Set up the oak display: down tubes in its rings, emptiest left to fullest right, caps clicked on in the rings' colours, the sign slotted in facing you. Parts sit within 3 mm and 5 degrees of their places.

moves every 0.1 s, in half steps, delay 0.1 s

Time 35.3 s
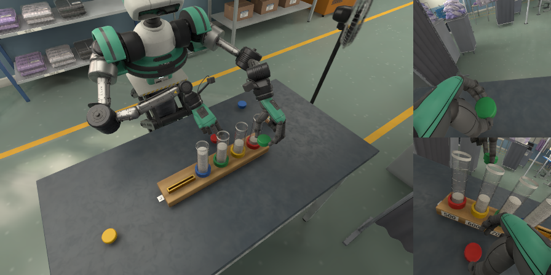C549 R507676414528595515546500411063t515507624i523586625m506586625r490540566l479539560e402647403 L546644378477592469420500560037t515480624i525427625m506428625r490459557l478458551e546634486

R500510500 L397458506500504500500e484482476
L398472516r499499499
L405488523502504501500
L425508522
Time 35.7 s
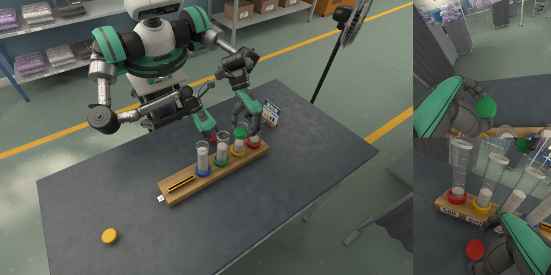C549 R507680415528595515546500411063t515507624i523586625m506586625r490540566l479539560e401649404 L525635379477592469421501561037t515480624i525427625m506428625r490458556l478458551e543631480

L453518515
L478514510
L492504505500502500500
L500500500
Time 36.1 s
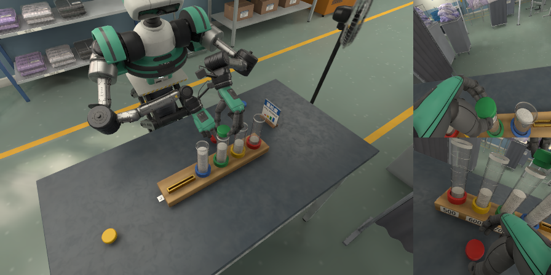C549 R507680415528595515546500411063t515507624i523586625m506586625r490540566l479539560e401649404 L514638382476592470422500562037t515480624i525427625m506428625r490457556l478458551e541633479

hold
L500500500
R502504501 L501504503
R503508499 L501508503
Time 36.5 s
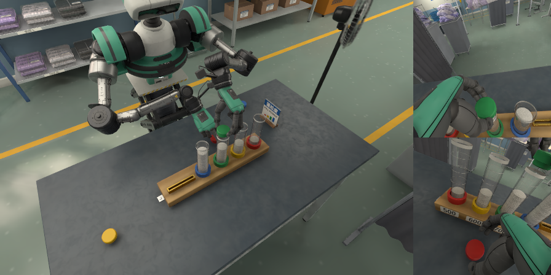C549 R507680415528595515546500411063t515507624i523586625m506586625r490540566l479539560e401649404 L514638382476592470422500563037t515480624i525427625m506428625r490457556l478458551e541634479

R504510498 L502508501
R504510498 L502508501
R500510500 L502510501
R499510502 L499512502
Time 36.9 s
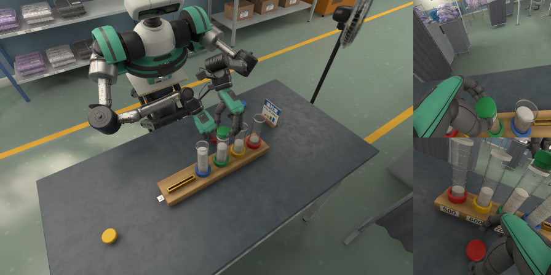C549 R508682414528595515546501411063t515507624i523586625m506586625r490540566l479539560e402650404 L514640382476592470422500563037t515480624i525427625m506428625r490457556l478458551e541635480

R500510500 L499510502
R500512500 L500510500
R500512500 L500510500
R500510500 L500510500
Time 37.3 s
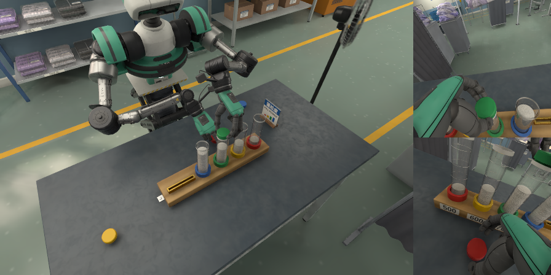C549 R508685414528595515546500411063t515507624i523586625m506586625r490540566l479539560e401651405 L514642382476592470422500563037t515480624i525427625m506428625r490457556l478458551e542636481

R500510500 L500512500
R500508500 L500516500
L500520500
L501524498
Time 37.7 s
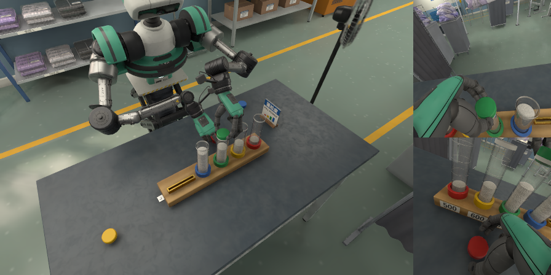C549 R508687414528595515546500411063t515507624i523586625m506586625r490540566l479539560e401652405 L514643383476592469422501563037t516480624i525427625m506428625r490457556l478458551e542637482

L501528498
L501532498
L501536498
L499542497
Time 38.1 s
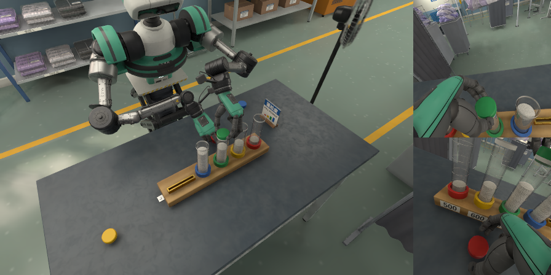C549 R508687415528595515546500411063t515507624i523586625m506586625r490540566l479539560e401652405 L514643383476592468422501563037t517480624i525427625m506428625r490457556l478458551e542637482

L499546497
L502502497504500500500
hold
L500506493
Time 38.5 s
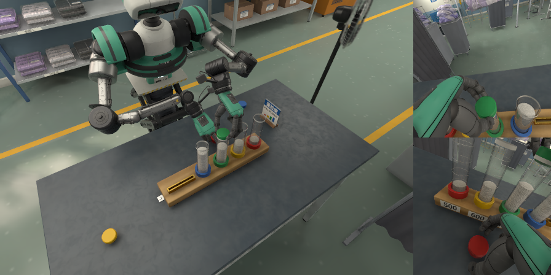C549 R507687415528595515546500411063t515507624i523586625m506586625r490540566l479539560e401652405 L514643383476592469422501563037t517480624i525427625m506428624r490457556l478458551e542637482

R500498500
hold
hold
hold
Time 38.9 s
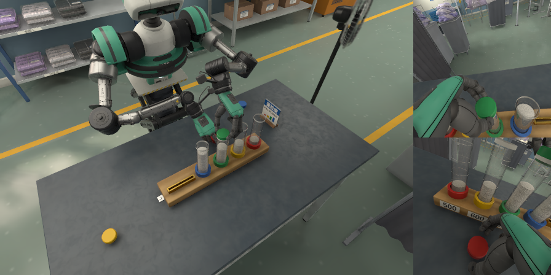C549 R508687414528595515546500411063t515507624i523586625m506586625r490540566l479539560e401652405 L514643382476592469422501563037t517480624i525427625m506428625r490457556l478458551e542637481

R501506498t500506500i500494500m500494500 L500504500t501481495i498511498m500510497
R500510500t500512500i500489500m500489500 L500504500502502501500t499500500i500501500m500501500
Rt500512500i500488500m500488500 L500504500t500501500i500499500m500499500
R500502500t500511500i500488500m500488500 Lt500501500i500498500m500498500
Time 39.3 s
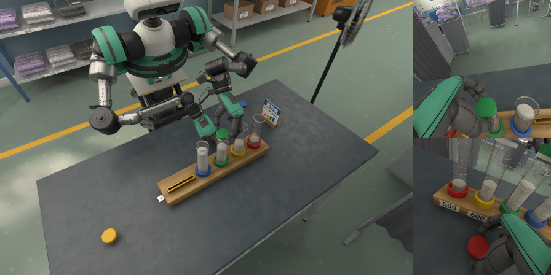C549 R508688414528595515546500411053t515512624i523580625m506580625r490540566l479539560e401652406 L514643382475592470423500563039t517481624i525427625m506428625r490457556l478458551e542637481

Rt500510500i500489500m500489500 Lt500501500i500497500m500498500
Rt500506499i500498499m500498499l500500499 L500498500t500501500i500497500m500497500
Rt502521495i499493498m499493497r500500497l501500498 L502482501501502498500t499508500i500492500m500491501r500500503l500501503
Rt503535489i498487496m499487494l501500497 L503462507t499511500i499489500m500487501r500501503
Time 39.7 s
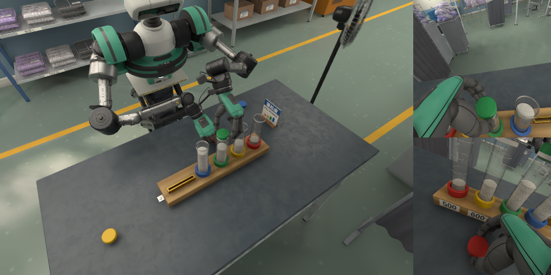C549 R508688414528595515546500411040t515517625i524572626m507572626r490540566l479539560e401652406 L514643382475592470423500564044t517483624i525423625m506425625r490457556l478458551e542637481

Rt503535488i498483495m499484493r500500497 L509456527500506500500t499508500i499492500m500491500r500502507l501502506
Rt503536488i498479495m500480493r500500497l501500497 L518464551501510498500t499504500i499497500r500501504l501501503
Rr500500497 L529482575501514498500t499500500
Rr500500497l501500497 L535496590501516498500r500500502l500500502e548510577
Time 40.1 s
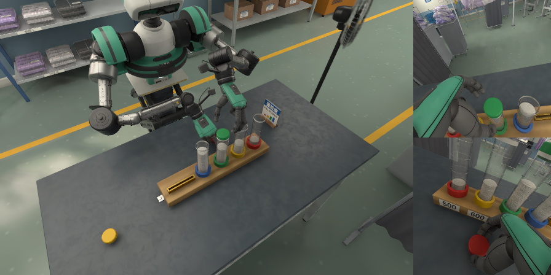C549 R508689414528595515546500411038t515520624i524573625m506573625r490540563l479539557e401652406 L516636388475593472426500567064t516493624i524414626m506414625r490459562l478460556e544635484

Rt503537487m499482493r500500497 L537510599504516498500
R500496500l500500498 L535518599504516498500r500500502
R500476500r500501497l500501498 L534526597504518498500r500500502l501500502
R500452500 L532532596504518498500
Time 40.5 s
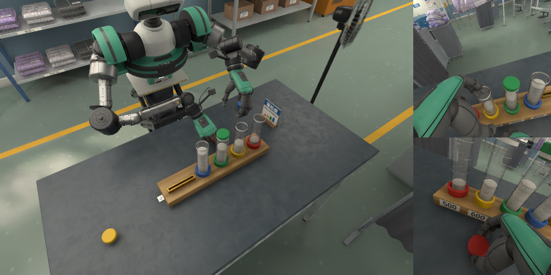C549 R508688414528595515546500411038t515520624i524573626m506572625r491540559l480539554e401652406 L523637408474593476434501575063t515492624i524414626m506414625r490459564l478460558e554638503

R506426499 L532536596503516499500
R511408497500502500500r499501499l500501499e527460486 L532540593503516499500r500501501
R519398496 L532544593504516498500
R526398495 L530544592502516497500
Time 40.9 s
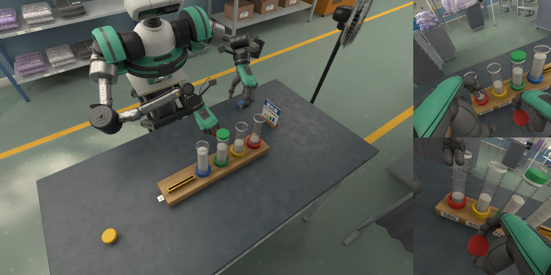C549 R509674414529595515545500411038t515520624i524573626m506572625r490541557l479540552e404647403 L530645428473594480443501582063t515492624i524414626m506414625r490459565l479460559e558639529

R532412494499502502500r500502499l500501499 L526540582501514498500
R538424493 L521534572503514499500
R543430491 L520536569504514498500e455332595
R556426490e561450508 L524540579504514498500e433338576
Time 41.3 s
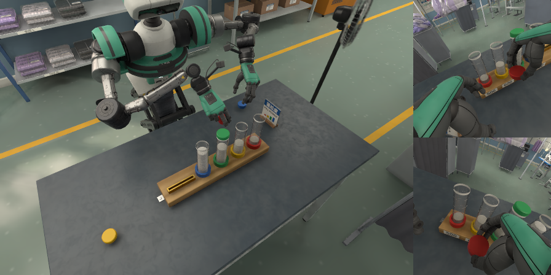C549 R516655413528595514544500410038t515520624i524573626m506572625r490542556l478541551e415639403 L536653446472595485453501588063t515492624i524414626m506414625r490460566l479460559e555618559

R570426487500502500500e569444515 L530544587501514498500e426378562
R582434483 L533550587499514497500
R589450475498502499500 L530560580501514498500
R589468466 L525570570502514497500
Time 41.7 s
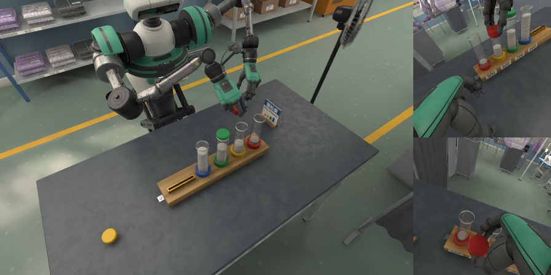C549 R530639410528595515544501410038t515520624i524573626m506572625r490543556l478542551e429628406 L541663464473596489464500593063t515492624i524414626m506414625r490460566l479460559e541591572

R578488462499502497500e559464534 L517572553502514497500
R556508467e534470521 L509562531502512497500
R533516478498502499500e516480512 L503544514501508498500
R514512490e504494505 L498522503
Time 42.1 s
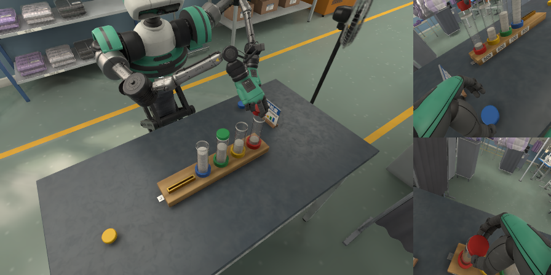C549 R546636403528595515543501410038t515520624i524573626m506572625r490543556l478542551e441619413 L545678475473596492473500596063t515492624i524414626m506414625r490460566l479460559e539592576

R502504497e498498499
hold
hold
hold
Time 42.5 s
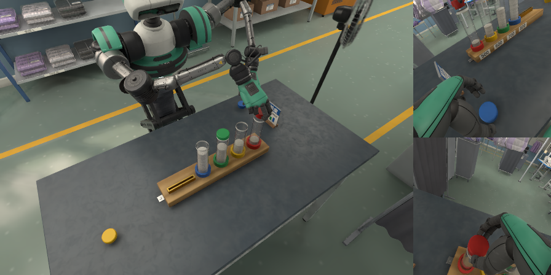C549 R548637402528595514543500410038t515520624i524573626m506572625r490543556l478542551e442618413 L545681476473596493474500597063t515492624i524414626m506414625r490460566l479460559e540593575

L502500501
R500502500 L503502499
R498504499 L505506496
R498508499e495496497 L506508494
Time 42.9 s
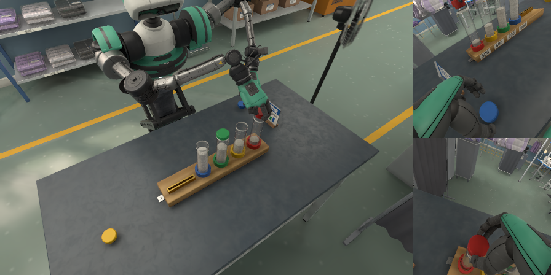C549 R548638402528595514542500409038t515520624i524573626m506572625r490543556l478542551e442618413 L545681476473596493474500597063t515492624i524414626m506414625r490460566l479460559e540593575

R499508497e493494496 L503508495
R498508499e496496495 L501510498
R499510502e495502497 L499512502
R500508500e497500498 L499510502
